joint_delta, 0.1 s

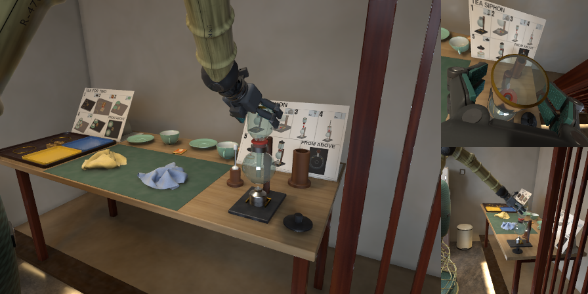R joints 152 16 30 114 64 26 101, 823 -55 290, 79 16 -60, 20 -98 1, 102. Torso joints 519. Base. Camera 207 -612 473, 61 73 -31, 77 -64 -1

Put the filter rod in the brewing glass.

R506502499506503500498500 B500500500
